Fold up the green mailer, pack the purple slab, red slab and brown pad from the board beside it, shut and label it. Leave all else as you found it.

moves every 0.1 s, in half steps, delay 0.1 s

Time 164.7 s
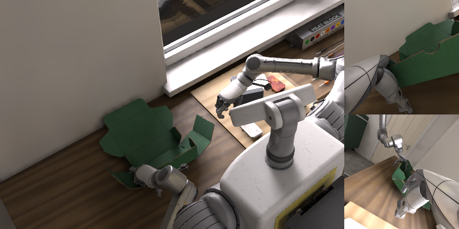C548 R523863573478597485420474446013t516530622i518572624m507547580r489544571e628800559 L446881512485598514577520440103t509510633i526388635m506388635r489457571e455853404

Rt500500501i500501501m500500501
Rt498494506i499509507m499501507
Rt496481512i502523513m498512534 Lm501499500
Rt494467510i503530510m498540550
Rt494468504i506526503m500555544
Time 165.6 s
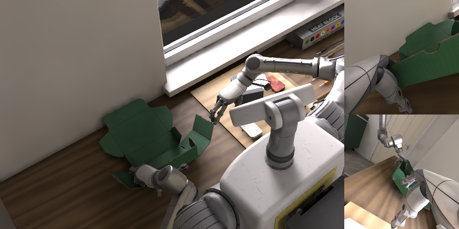C548 R523863573478597485420474446103t509491633i525612635m507610635r489544571e628800559 L446881512485598514577520440103t509510633i526388635m507387635r489456571e455853404

Rt500499500i500501500
R483484494499500497500 Lm499501500
R452460487500502494500
R424442482501502492500
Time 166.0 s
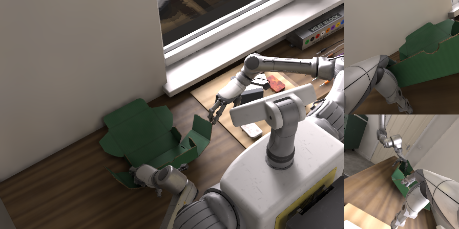C548 R519859573480597485419475447104t509490633i526612635m507612635r489544571e625799561 L446881512485598514577520440103t509510633i526388635m506387635r489456571e455853404

R414436478501502492500
R415442476501502492500e432480531
R413452471501502492500
R409468464501502492500
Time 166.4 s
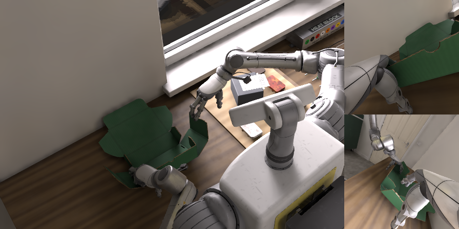C548 R501848568487598486417481448104t509490633i526612635m507612635r489544571e611795568 L446881512485598514577520440103t509510633i526388635m506388635r489456571e455853404

R408488455501502492500
R407500450503504492500
R407506450503504492500
R408508448503502492500
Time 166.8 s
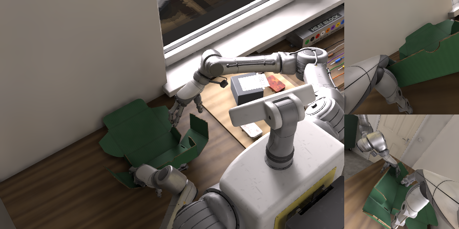C548 R482848559493599486415487449104t509490633i526612635m507612635r489544571e592797570 L446881512485598514577520440103t509510633i526388635m506388635r489457571e455853404

R410510449500502494500
R415520453500502494500
R426542457502502494500e415518483
R448566467501502496500
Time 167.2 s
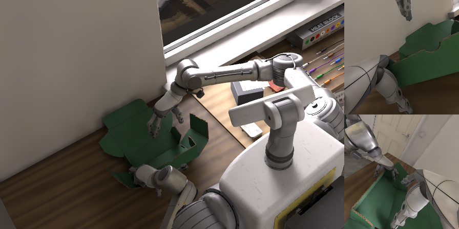C548 R464853550499599487414492450104t509490633i526612635m507612635r489544571e572801567 L446881512485598514577520440103t509510633i526388635m506388635r489457571e455853404

R474586482
R496600494
R505604498
R505594498502500501500
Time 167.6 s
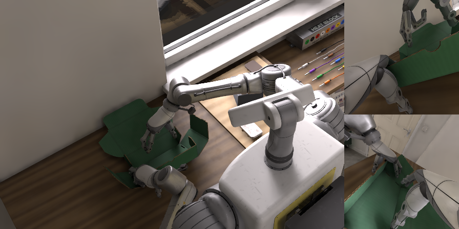C548 R460872547500599486413493451104t509490633i526612635m507612635r489544571e567810562 L446881512485598514577520440103t509510633i526388635m506388635r489457571e455853404

R504580495
R505558493
R508538490503500503500
R510520489505508504500
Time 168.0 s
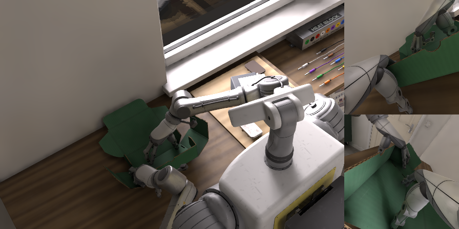C548 R461886546499599487413493451104t509490633i526612635m507612635r489544571e566817558 L446881512485598514577520440103t509510633i526388635m506388635r489456571e455853404

R517514483506520502500
R520508473506522502500
R523504466507514505500e538520494
R519502471507506505500
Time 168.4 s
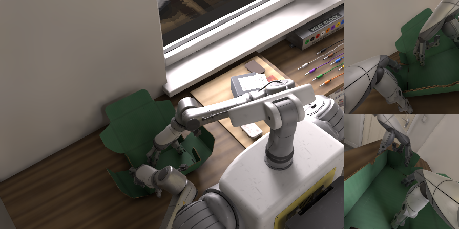C548 R464888542496600492408493461104t509490633i526612635m507612635r489544571e574821556 L446881512485598514577520440103t509510633i526388635m506388635r489456571e455853404

R512506485
hold
R501502498
R501500498
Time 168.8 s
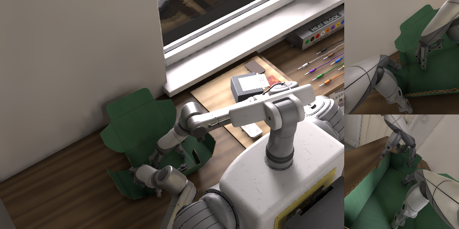C548 R466889540495600494408493462104t509490633i526612635m507612635r489544571e576822556 L446881512485598514577520440103t509510633i526388635m506388635r489457571e455853404

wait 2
R501502498
R501508498
R501514498
R503518499
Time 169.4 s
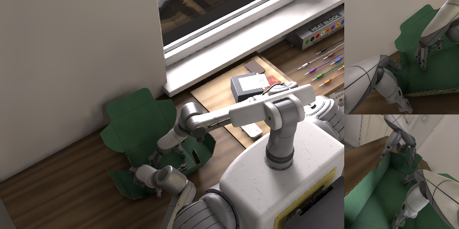C548 R465889540496600494408494462104t508488632i526612635m507612635r489544571e575822556 L446881512485598514577520440103t509510633i526388635m506388635r489457571e455853404

R504520499
R506522500t501504501
hold
R508522503t501506502
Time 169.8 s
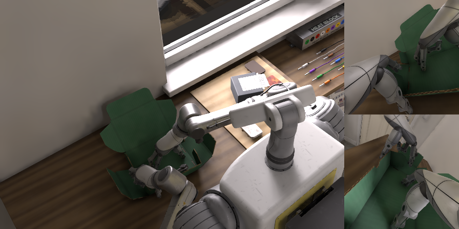C548 R465890540497600495408496462104t508486632i526612635m507613635r489544571e574822555 L446881512485598514577520440103t509510633i526388635m506388635r489456571e455853404

Rt501507502m500500501
hold
R508522501496498505500t501508503
Rt501509503
hold
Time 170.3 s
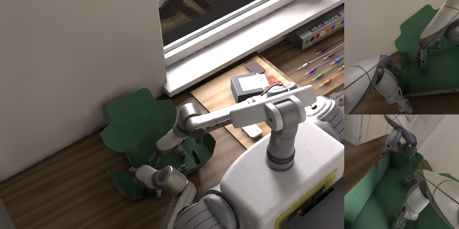C548 R465890540497600496408496462104t508487632i526612635m507613635r489544571e574822555 L446881512485598514577520440103t509510633i526388635m506388635r489457571e455853405

R506522500497500503500t501510503
R506524500498498499500
R504524499499498497500t501510503m499499501
R504526499
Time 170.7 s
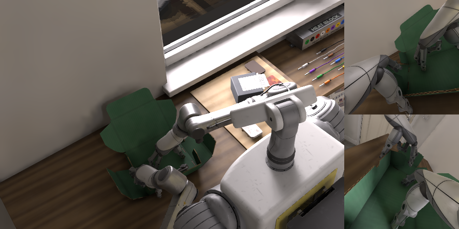C548 R465890540498600496408496461104t509489633i526612635m507614635r489544571e574822555 L446881512485598514577520440103t509510633i526388635m506388635r489456571e455853405

hold
Rt501510503m499498502
Rm499497502
hold
Rt501511503
hold
Rt502512503
L501484498e490494503
Rm498497502 L502456494
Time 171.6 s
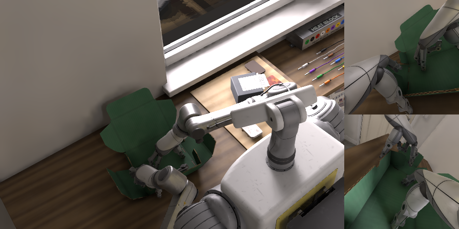C548 R465890540497600496408496461104t508488632i526612635m507614635r489544571e574822555 L446881512485598514577520440103t509510633i526388635m506388635r489456571e454853405

Rt502513504m498496502 L502428494
L502408494e484490528
Rt502514504 L501420496
L500458500
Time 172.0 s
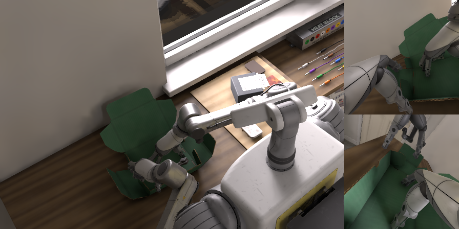C548 R465890540497600496408496461104t509488632i526612635m507614635r489544571e574822555 L447865511485598514577521440103t509510633i526388635m506388635r489457571e451851409

Rt502514504
Rt502514504
Rm499495502
Rt502514504
hold
Rt502515504 L497502503
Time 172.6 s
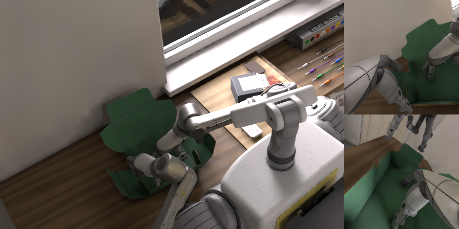C548 R465890540497600496408496461104t509489633i526612635m507614635r489544571e574822555 L447862511485598514577520440103t509510633i526388635m506388635r489457571e451851410

hold
Rm498494502
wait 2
Li499500500
Rt502516504m499493502 Li497500500m500513501
Li494500500m499546486
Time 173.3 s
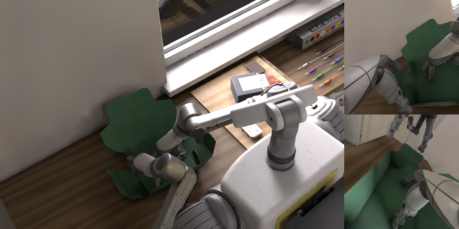C548 R465890540497600496408496461104t509489633i526612635m507614635r489544571e574822555 L447863511485598514577520440103t509510633i525388635m506388635r489456571e451851410

Rt502516503 Li493500500m499557464
Li494500499m501546452
Lm501520464
Rm498492501 Lm501505485
